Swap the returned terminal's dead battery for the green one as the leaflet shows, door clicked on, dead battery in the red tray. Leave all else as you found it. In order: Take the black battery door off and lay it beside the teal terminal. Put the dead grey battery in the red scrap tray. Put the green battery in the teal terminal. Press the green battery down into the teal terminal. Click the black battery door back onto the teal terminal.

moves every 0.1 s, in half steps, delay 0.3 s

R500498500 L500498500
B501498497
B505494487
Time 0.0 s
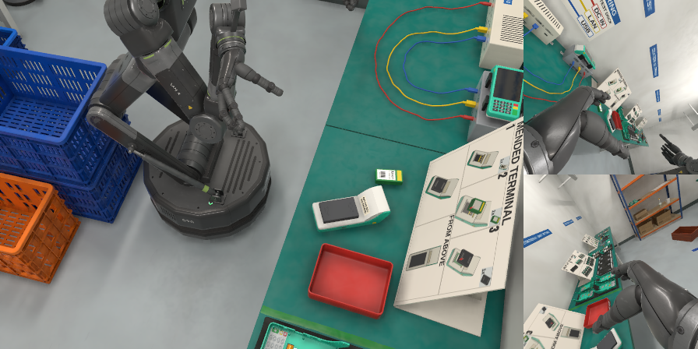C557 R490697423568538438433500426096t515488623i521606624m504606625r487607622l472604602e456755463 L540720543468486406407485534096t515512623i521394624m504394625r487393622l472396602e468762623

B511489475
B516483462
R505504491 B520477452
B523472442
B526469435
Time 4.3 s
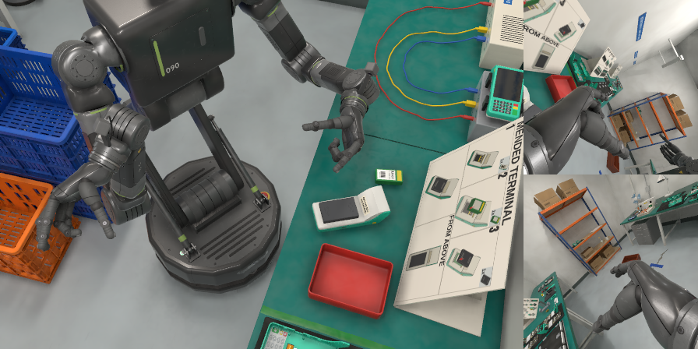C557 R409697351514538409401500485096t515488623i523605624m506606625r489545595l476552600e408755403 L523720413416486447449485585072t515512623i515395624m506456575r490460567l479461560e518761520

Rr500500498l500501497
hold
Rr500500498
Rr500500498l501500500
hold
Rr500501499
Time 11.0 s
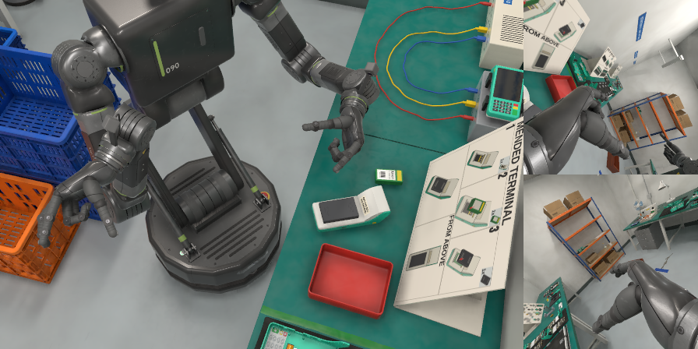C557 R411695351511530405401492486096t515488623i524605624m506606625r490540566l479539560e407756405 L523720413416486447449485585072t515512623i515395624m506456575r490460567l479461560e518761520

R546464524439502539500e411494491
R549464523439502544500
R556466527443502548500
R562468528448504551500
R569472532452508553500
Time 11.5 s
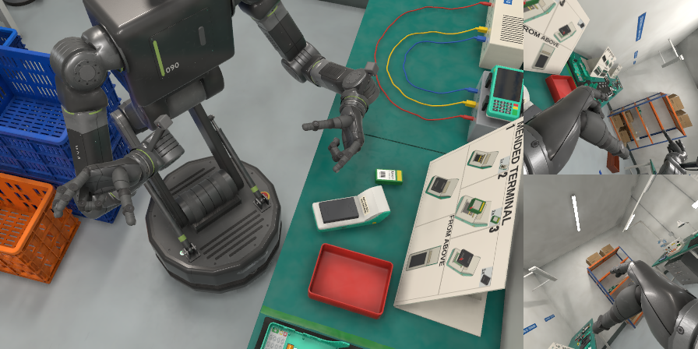C557 R422684357506484402411455502096t515488623i524605624m506606625r490540566l479539560e389760411 L523720413416486447449485585072t515512623i515395624m506456575r490460567l479461560e518761520

R574478535455512555500e466466458 L502498501501500498500t500497501i500508502
R585488541460516560500e478468462 L504498500506502490500t500492502i500514502
R591500546466520561500e491476472 L506496501511506476500t500489501i500516501
R598518550472524562500e500486484 L509494500518510460500t500488500
R602536551474524563500 L510494499525512447500t500490500
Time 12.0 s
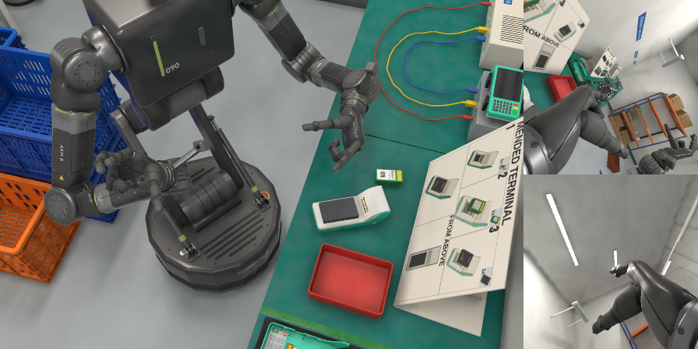C557 R440677365517450415442425532096t515488623i524605624m506606625r490540566l479539560e376754403 L524720413416487447449485585068t515511624i515400625m506456575r490460567l479461560e519761520

R602554551477522565500 L512492500529512440500t500496500i500506500r501500499
R596568549480520569500 L510492499529512440500t500484500i501518499m500500497r501500497l500500498
R586578546483516571500e482500504 L510492499529514440500t500499500i500501500m500501500r500500499l500501500
R578584541485510572500 L508492498532514440500t500501500i500492500r500500501
R569584536487502573500 L509494496532514440500m500500501l500500501
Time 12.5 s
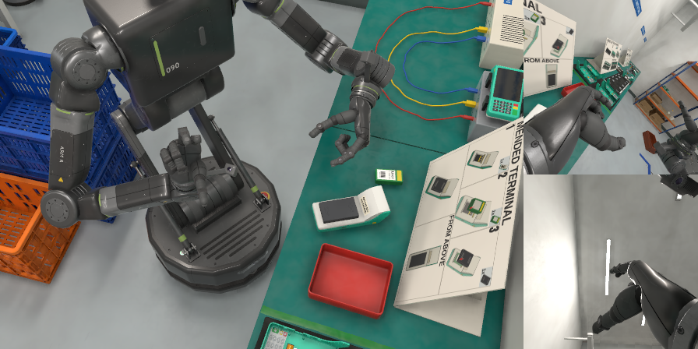C557 R466685377531446421496417555096t515488623i524605624m506606625r490540566l479539560e375751400 L526720413415530457452490587044t515495625i515416625m506456574r490460566l479461560e535751518

R562582532488494571500 L507496495533512441500i500496500
R555580529488488571500e475486495 L508500493534512443500
R549576523489482569500 L508502493534512443500
R538564519489480560500e489488491 L509506491528510449500
R530550519490478550500e495462456 L509510491524508456500
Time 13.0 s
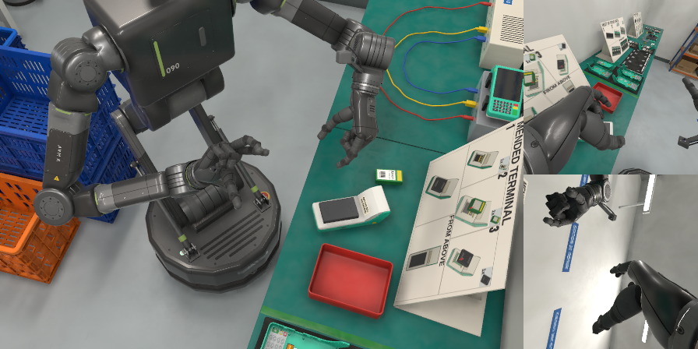C557 R486707386556466425546438563096t515488623i524605624m506606625r490540566l479539560e370751402 L529722413441578480458491590044t515493625i515413625m506456574r490460566l478461560e551732508

R529542518492476543500 L511514492521506459500
R529548514493472544500 L514526487516508459500
R528554511492468546500 L516540479511512456500
R529556509491462548500 L516556472508518454500
R531558510490456550500 L512572466503528449500
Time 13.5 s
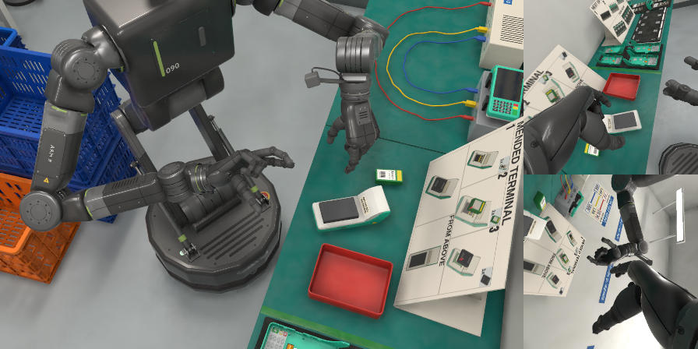C557 R498725392581496441555471578096t515488623i524605624m506606625r490540566l479539560e369737388 L534726411482598504461489591044t515494625i515413625m506456574r490460566l478461560e555719494

R532562509492450551500e563416448 L506576464502534448500
R533562507493444549500e574456470 L499570469502534448500
R533568507496442548500e589480484 L497568477501526457500
R534568510496442544500 L495574488501516473500
R530578512496448539500 L497572496501508487500
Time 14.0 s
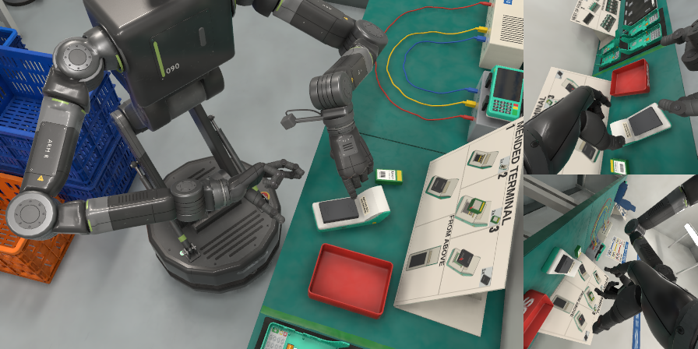C557 R507743395592531476527495596096t515488623i524605624m506606625r490540566l479539560e381715372 L538743403526596506481500598044t515494625i515413625m506456574r490460566l478461560e553721491

R524586511496458532500 L497552501
R514578508497474521500e570518514 L499526502
R504560505499488511500e542516512 L499512502
R499534502 L499504502
R497514501
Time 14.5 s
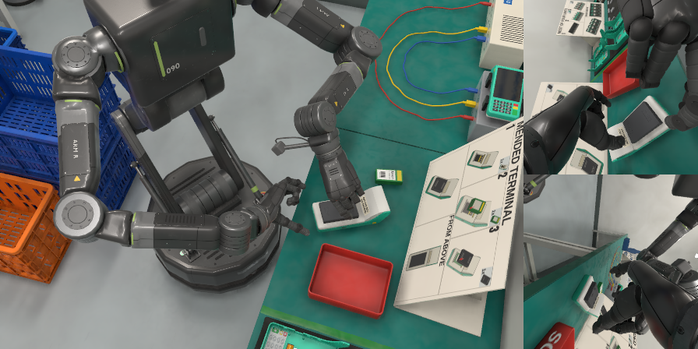C557 R513762398582556509489499599096t515488623i524605624m506606625r490540566l479539560e401716372 L538757401539592504488501599044t515494625i515413625m506456574r490460566l478461560e551726493

hold
hold
hold
hold
hold
R498496503 L496496503
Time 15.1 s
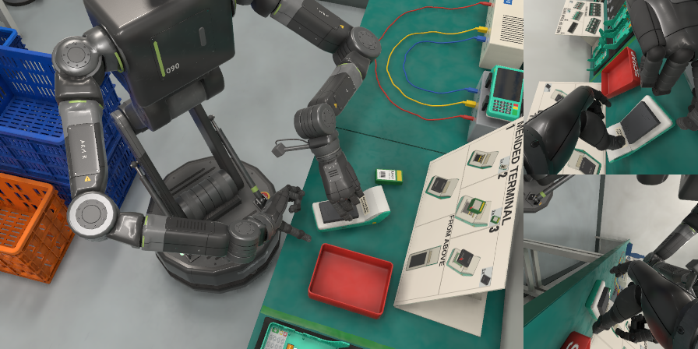C557 R513769398581558511487499599096t515488623i524605624m506606625r490540566l479539560e406719373 L538759401539592503488501599044t515494625i515413625m506456574r490460566l478461560e551727493

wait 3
R508506507500498500500t500505501i500494501m500495500 L494508506500498500500t500501500
R520518513500496500500 L489522512500496500500t500494500i500507500m500500499r500500499l500500499
R533530519500494500500t500504501m500495500e543534526 L484544516498494499500t500499500i500502500m500500501r499500500l501500500
R541532521500492500500t500505501i500498500m500499500 L483556518499494497500t500497500i500504500m500501500
R539528520t500502500i499500500m500498500 L488550514t500500499i500498500m500500501
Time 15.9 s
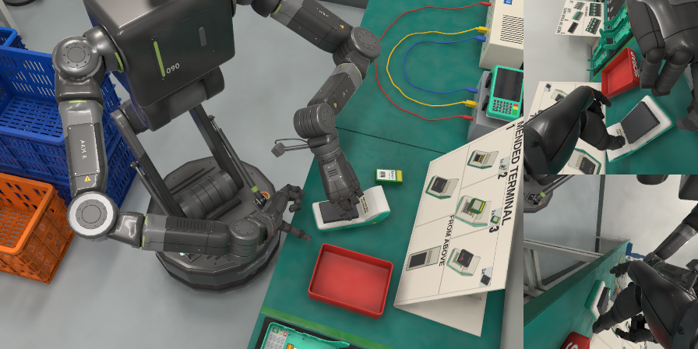C557 R514770399580558512486499599096t515491624i524601625m506603625r490540566l479539560e408720374 L538760401539592504487501599044t515494625i515413625m506456574r490460566l478461560e550728494

R532516513 L493534505500498500500i500502500
R517508507i500501500 L497518501t500501500r501500500
Rt500503500i500497500m500497500 L497508501t500494500i500509499m500500498r501500499l500500499
Rt500506500i500495500m500495500 Lt500485499i501517498m500500497r500500497l500500497
Rt500506500i500495500m500495500 L499502502t501476497i502525496m500500497
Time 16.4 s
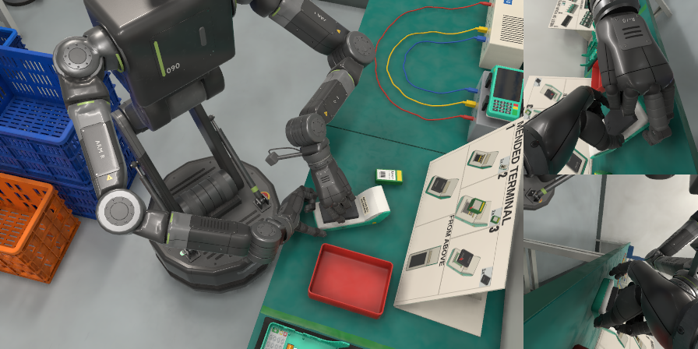C557 R523776402580558516482499598089t515495624i523599625m506600625r490540566l479539560e418726379 L535770404539592505484502599039t515491624i515417626m506456575r489460566l479461560e548733496

Rt500505500i500495500m500495500 L499502502t500501500i500498500m500500501r500500501l500500501
Rt500505500i500495500m501495500 Lt500502500i500496500
Rt500506500i500495500m501495500 Lt501497500i501504500
Rt500501500i501500500m500495500 Lt502485498i502517498m500500499r500500498l500500499
Rt500506500i500497500m500498500 L499500502t502474495i503526495m500500497r500500497l501500497
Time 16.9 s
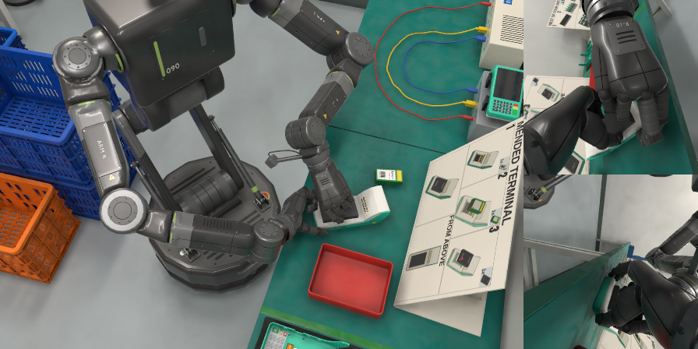C557 R524777402580558515482499598076t515502624i523592625m506593625r490540566l479539560e419726380 L535772404539592505484502599033t515487624i515421625m506456573r490460565l479461558e547734496

Rt500517500i500492500m500493499r500500497l500500498 Lt502470494i503529494r500500497
Rt501528498i499487500m500488498 Lm500500497r500500497l501499497
R500500500t502530497i499485500m499486498r500500497l501500497 Lm500500497r500500497
R500502500t502531497i499484500m499485498r500500497 Li503527493m500500497r500500497l500500498
R499502502r500500497l501501497 Lt503469493m500500497r500500497l500500498
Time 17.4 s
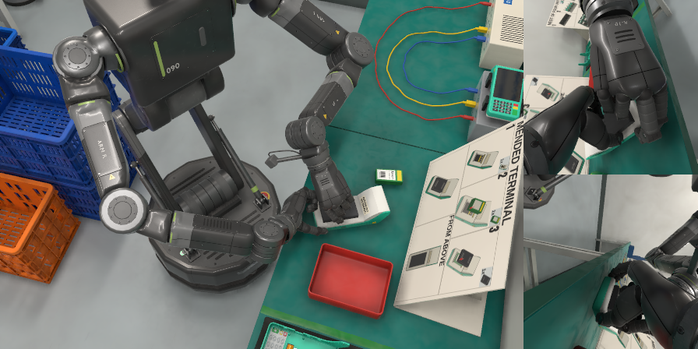C557 R524777402580558515482499598071t515504624i524591625m507590625r490540565l479539559e419726380 L535772404539592505484502599033t515487624i515422625m506456571r490460563l479461557e547734496

R499502502r500500497
Rr500500497l500500498 Lm500500497r500499498l500499498
Rr500501497l500500498
Lt503470493m500499497r499499498l500499498
Rt504531497r500501498l500501498 L499498502
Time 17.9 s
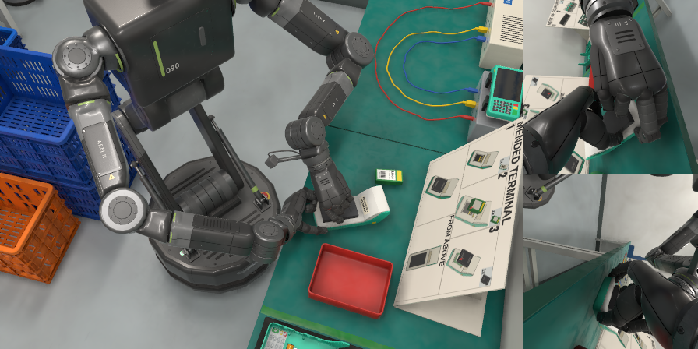C557 R524777402580558515482499598070t514504624i523590625m506590625r490540561l479540555e419726380 L535772404539592505484501599033t515487625i515422625m506456567r491460559l479460553e547734496

L499492502
L499488502r500498499l500499500
Rr499501499l500501499 L499484502
L499482502
L500480500
L504480500
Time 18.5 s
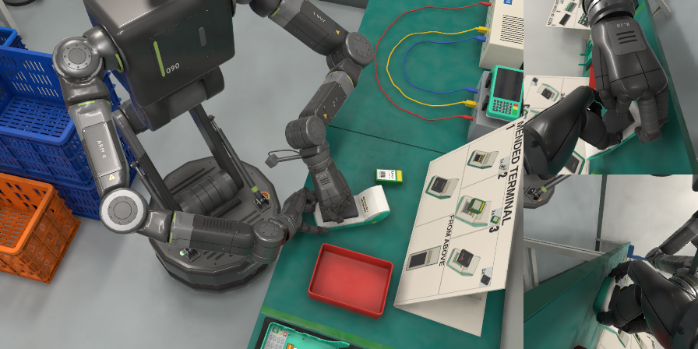C557 R524777402580558515482499598070t514504624i523590625m506590625r490541557l479541552e419726380 L535771404539592505484501599031t515485624i515422625m506455563r490458556l478459551e547734496

L514478503
L522476506
L527476506
L520482505
hold
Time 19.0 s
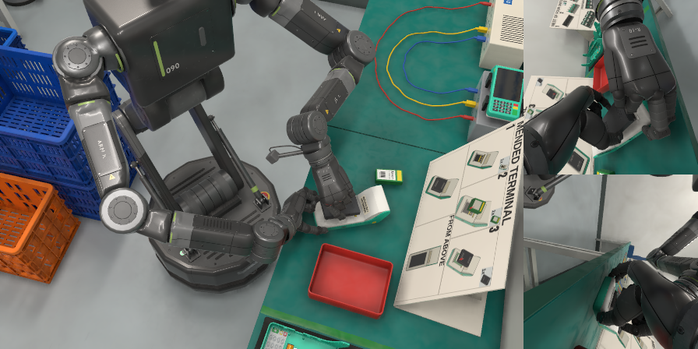C557 R524777402580558515482499598070t514504624i523590625m506590625r490542556l478542551e419726380 L536767404539592505484502599031t515485624i515422625m506455563r490457556l478458551e549732496

hold
hold
L498490503
L496482507501502498500
L492480523500506496500
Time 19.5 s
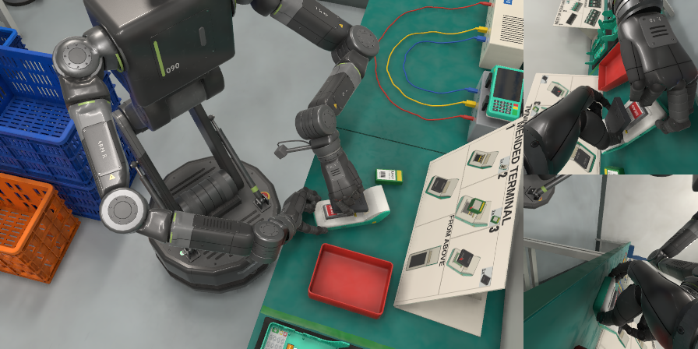C557 R524777402580558515482499598070t514504624i523590625m506590625r490542556l478542551e419726380 L540764405539592505484502599031t515485624i515422625m506455563r490457556l478458551e550730498

L484484544499514493500e515486538
L476492571501520487500e520484566
Rt505530497i499484500r500501499 L472498587502526485500
L471510589502526485500
L476522576502522488500
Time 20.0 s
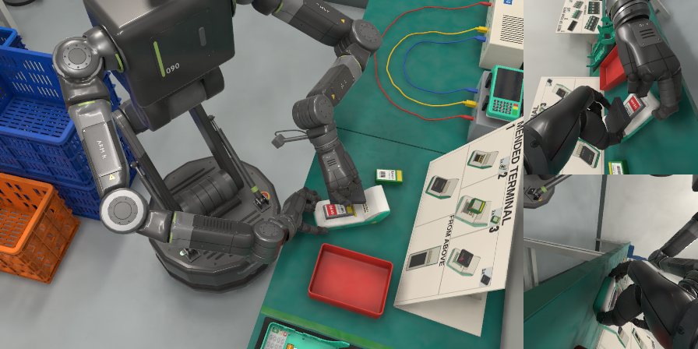C557 R524777402580558515482499598070t514504624i523590625m506590625r490542556l478542551e419726380 L538760413545590501492503600031t515485624i515422625m506455563r490457556l478458551e553727505

L482544552502514492500
L490562531501508494500
L495566513
L498558503500502500500t501472494i503528493
L498542499
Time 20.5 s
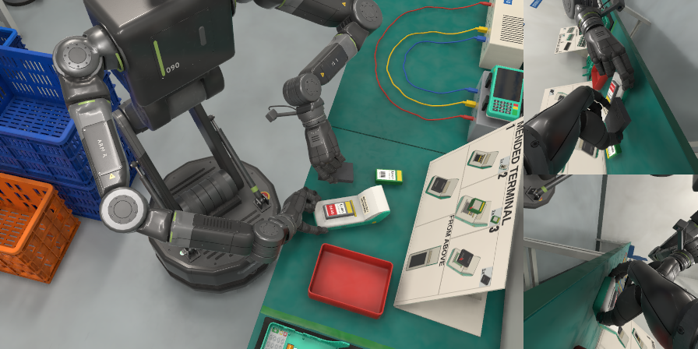C557 R524777402580558515482499598070t515504624i523590625m506590625r490543556l478542551e419726380 L534769429553585494509502600031t515485624i515422625m506455563r490457556l478458551e554727522

L498524499t501479496i503521496
L497510501t500493499i501507499
Lt501500500i500499500
Lt501501500i500499500
Lt501502500i500499500
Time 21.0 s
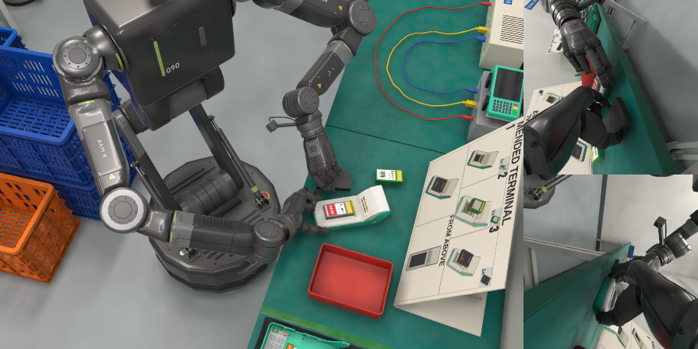C557 R524777402580558515482499598070t515504624i523590625m506590625r490543556l478542551e419726380 L534778430553585493510502599032t515486624i515422625m506455563r490457556l478458551e552731524

Lt500502500i500498500
Lt500506500i500495500m500500502r500501501l500501501
Lt500507500i500493500m500501506r500501502l500500503
Li500497500m500500506r500502506l500501504
Lt500501500m500500506r500501504l501503504
Lt500498500m500500505l501502504
Lm500501504r500502503l501501503
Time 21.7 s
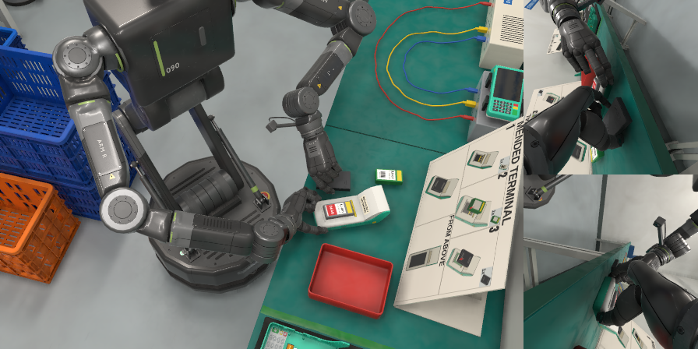C557 R524777402580558515482499598070t515504624i523590625m506590625r490543556l478542551e419726380 L534778430553585493510502599042t515492624i515415625m506456566r490458557l478459552e552731524

Lr500502503
Lm500500501r500501503l500500502
Lm500500501
Lr500499501
L498492499r500499501
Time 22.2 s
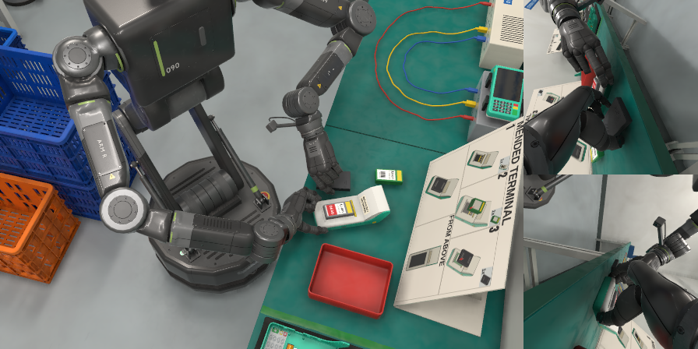C557 R524777402580558515482499598070t515504624i523590625m506590625r490543556l478542551e419726380 L534778430553585493510502599042t515492624i515414625m506457574r490461564l478461559e552731524

L498480499r500499501
L499458497
L500436491500498504500e518474485
L503432479499494513500t500495500i500505500
L507446463499490522500
L507468451499486531500i500505500
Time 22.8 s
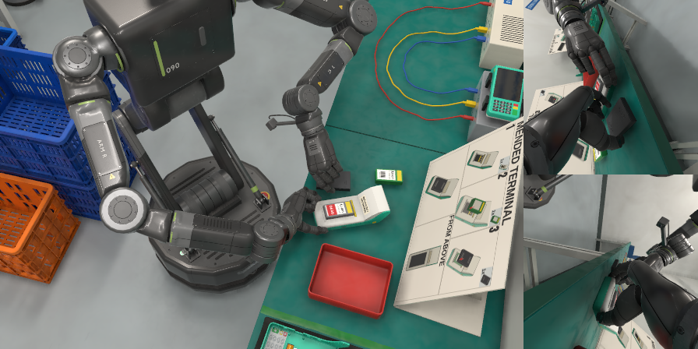C557 R524777402580558515482499598070t515504624i523590625m506590625r490543556l478542551e419726380 L534773429552585493510502599042t515492624i515414625m506457574r490460566l478461559e554728523

L507484447498486533500t500496500i500504500
L507492447498486533500t500501500i500501500
L510496446497484535500t501492499i501509499m500500499r500500499l501500499
Rt506531497i498484500 L509498448497484535500t500499500i500501500m500499500r500500501l501500500
L508504449498486533500t501493500i501507500m500500499r499500500
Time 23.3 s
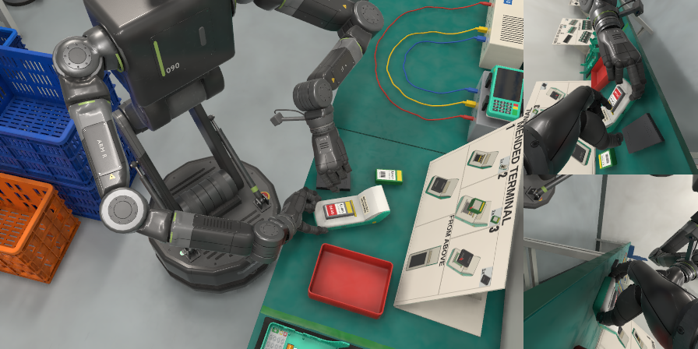C557 R524777402580558515482499598070t515504624i523590625m506590625r490543556l478542551e419726380 L535764419532595497499503600032t515486624i515421625m506457574r490460566l478461559e555726513

L508514454498488529500t500501500i500497500m500500501r500500501
L507528467497490521500
L504534481498494512500
L499530493499498506500
L498520499t500499500i500501500
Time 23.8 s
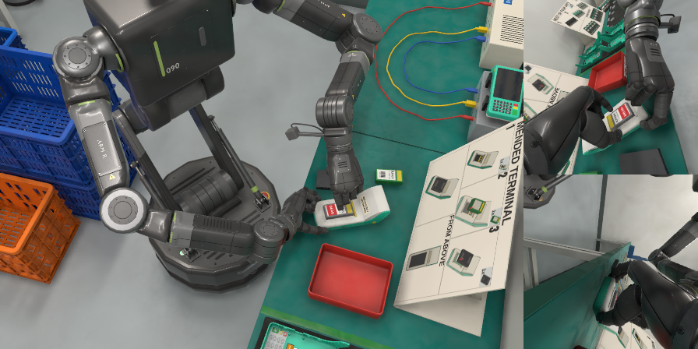C557 R524777402580558515482499598070t515504624i522590625m506590625r490543556l478542551e419726380 L535765407507600499487502599025t515481624i516427625m506456574r490460566l479461559e553728506

L499512502t501490499i501509499m500500498r500500499l500500499
Lt500498500i500501500m500500499r499500500l500500501
L499504502t500498500i500501500l500500501
Lt500491499i500510499m500500499r500500498l500500499
L499506502t501480495i502521495m500500497r500500497l501500497
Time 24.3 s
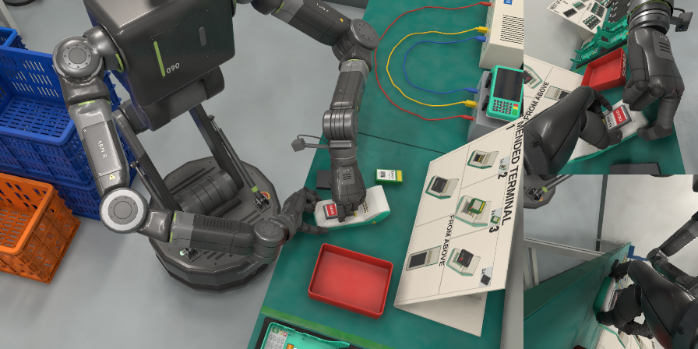C557 R524777402580558515482500598070t515504624i522590625m506590625r490543556l478542551e419726380 L536772404500600499484501599023t515480624i516427625m506456574r490460566l479461559e551731505

Lt503469490i504530490m500500497
Lt503470490m500500497r500500497l501500497
Lt503469490i504531489m500500497r500500497
Lm500500497l500500498
Lm500500497r500500497l500500498
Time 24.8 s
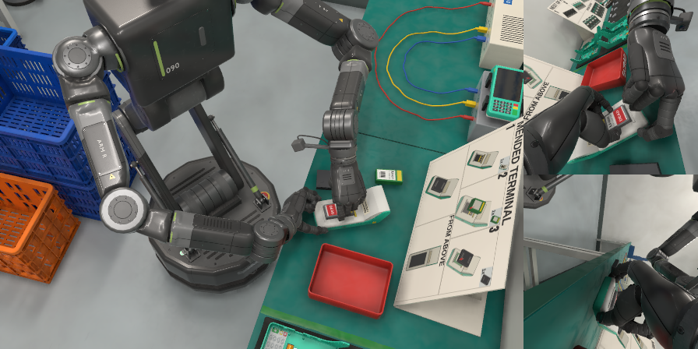C557 R524777402580558515482500598070t515504624i522590625m506590625r490543556l478542551e419726380 L536772404500600499484501599019t516476623i516429625m506456571r490460564l479461557e551731505

L499506502m500500497l500499498
hold
Lm500500497r500499498l500499498
hold
hold
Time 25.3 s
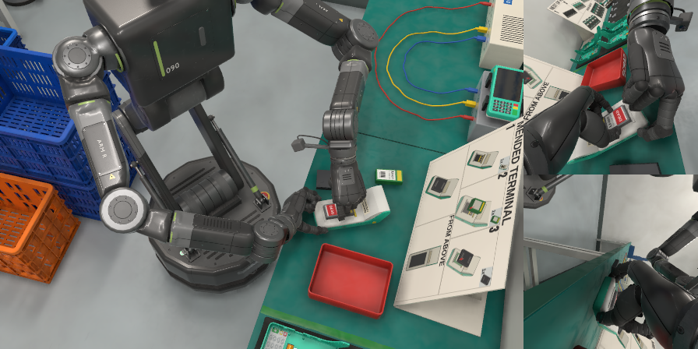C557 R524777402580558515482500598070t515504624i522590625m506590625r490543556l478542551e419726380 L536772404500600499485501599018t515476624i515430625m506456565r490460559l479460553e551731505

Rt505531497 L499502502m500499499r500499499l500499499
L499496502
L499492502
L499490502t503469489r500499499
L499486502
L499482502
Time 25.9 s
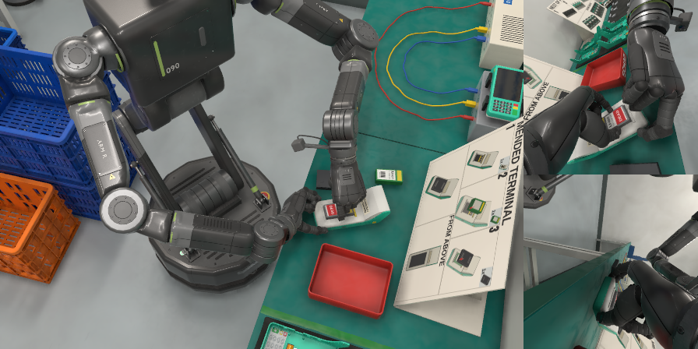C557 R524777402580558515482499598070t515504624i522590625m506590625r490543556l478542551e419726380 L536772404500600499485501599019t515476624i515429625m506455563r490459557l478459551e551731505

L497478501
L499474502
L505474503
L514478503e511482501
L517478503
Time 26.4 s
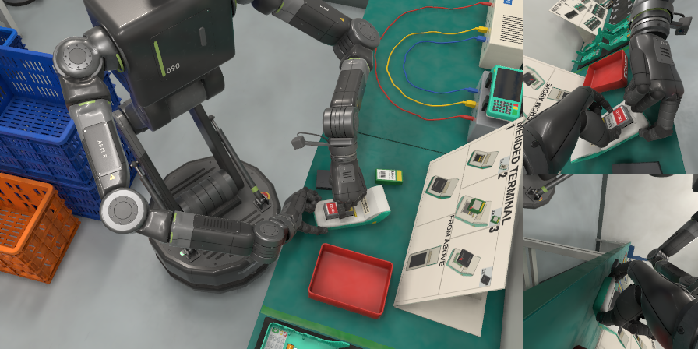C557 R524777402580558515482499598070t515504624i522590625m506590625r490543556l478542551e419726380 L535769404500600498485502599019t515476624i515429625m506455563r490458556l478458551e552730505

L516478504
L510484503
hold
hold
hold
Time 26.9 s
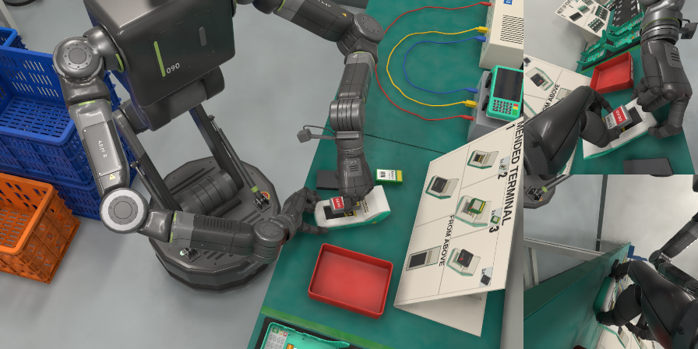C557 R524777402580558515482499598070t515504624i522590625m506590625r490543556l478542551e419726380 L539764405500600499485502599019t515476624i515429625m506455563r490458556l478458551e554726505

hold
R498500499t503523498i500488500m500489499 L498486499
R498496499t501508500i500496500m500496500 L498476492
Rt500499500i500501500m500501500 L498474467
Rt500499500m500501500 L498480439
Rt500499500i499502500m500502500 L496486413
R496496500t500498500i499502500m500502500 L496492397
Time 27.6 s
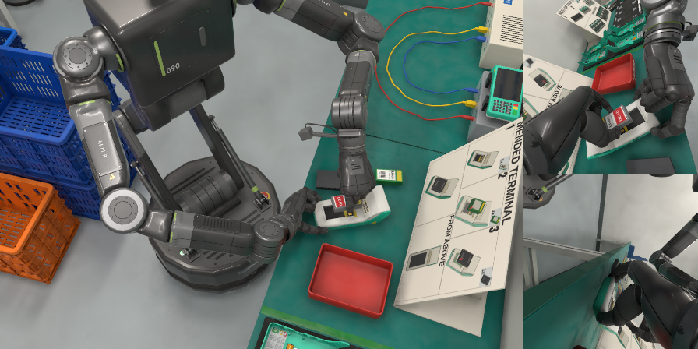C557 R524777402580558515482499598072t515503624i523591625m506590625r490543556l478542551e419726380 L540761404500600498484502599019t515476624i515429625m506455563r490458556l478458551e554725502

R483494497t500494500i500505500m500505500r500499501l500499501 L495496390
R466490495t500492500i501507500m500507500r500499502 L495496390
R440484492i501505500r500498506l501498505 L494498391
R421478486t501498500r500499504l501499504e424484471 L495504399
R421472469i501500500l501498504e426478472 L496526422
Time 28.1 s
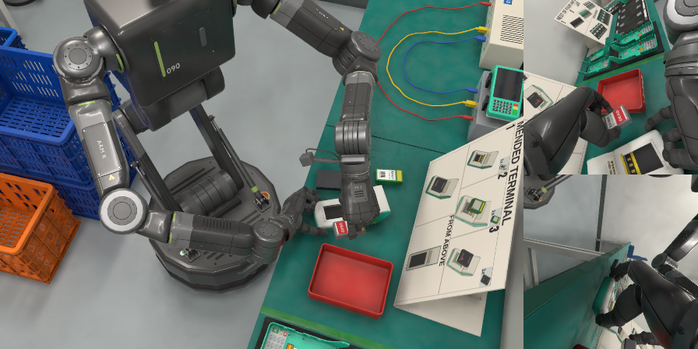C557 R522776402580558515482499598083t514498624i522596625m506595625r490542556l478541551e415726379 L539759380500600499485501599019t515476624i515429625m506455563r490458556l478458551e546723478

R434468454r500501504l501499503e441476478 L497548448
R450462438e457476483 L500564475
R460458427 L502564492
R474464440r500500502l500500501 L503550502
R483476461e491500500 L503530504t502476493i504524492r500499500
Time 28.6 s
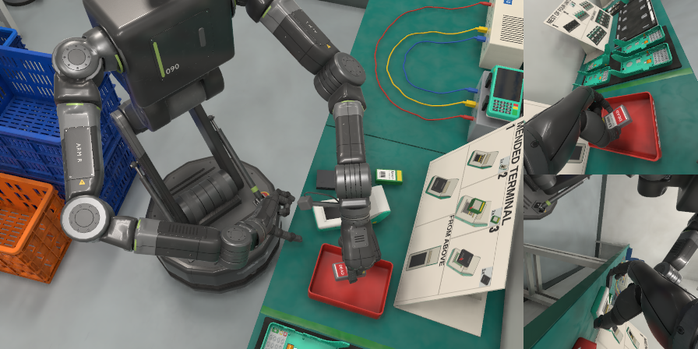C557 R506771396580558515482499598090t515494624i524600625m506599625r490541562l479538557e400722374 L537764360500600500485500599019t515476624i515429625m506455563r490458556l478458551e536720463

R492488482r500499501l500501501e498508503 L500512504t500492498i501509498
Lt500501500i500499500r500501500
Lt500501500r500501500
Lt500501500i500499500
Lt500502500i500498500
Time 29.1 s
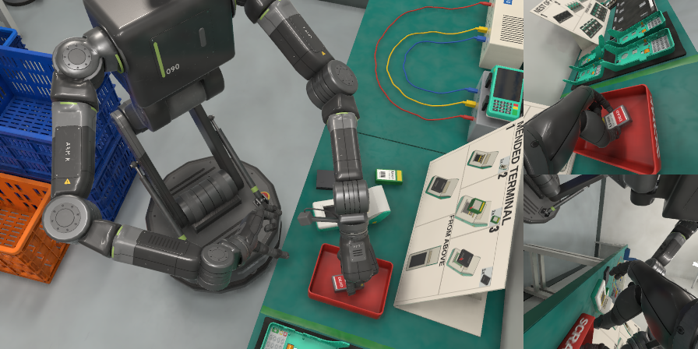C557 R499764383580558515482499598090t515494624i524600625m506599625r490541566l479539559e395719372 L537775359500600499485501599020t515477624i515429625m506455563r490457556l478458551e532724462

L499498502t500506500i500495500m500500502r500500501l500501501
Lt500506500i500495500m500501506r500502503l500501504
Lt500504500i500498500r500501506l500501503
Lm500500506r500501504l501501505
Lm500500506r500500503l501501504
Lr500500502l501501504
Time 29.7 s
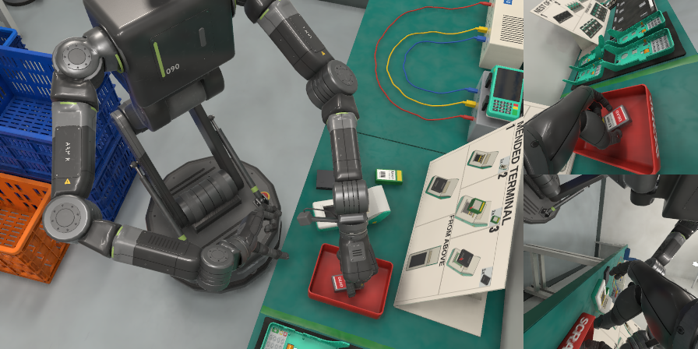C557 R499764383580558515482499598090t515494624i524600625m506599625r490540566l479539559e395719372 L537775359500600499485501599029t515484624i515422625m506456567r490460559l478460554e532724462

Lm500500503r500500502l500500502
Lr500500502
Lr500500502l500500501
hold
hold
